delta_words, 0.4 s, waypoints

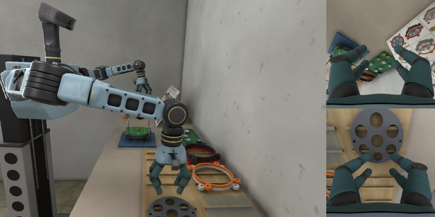R 34 334 457, 0 100 0, -100 0 -10, 40, tips 19 -28 131, 19 28 131, -19 27 132, -19 -28 131. L -121 209 1253, 20 97 -17, 65 0 76, 53, tips 18 35 131, 19 -35 131, -19 -34 131, -19 34 131. Base. Camera 422, 1 23 97, 100 -5 0

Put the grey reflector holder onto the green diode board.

R right 9 down 34 near 38 open 19t500491500i500510500m500511500r500490500 L right 0 close 1t500500500i500500500m500500500r500499500 B500500500
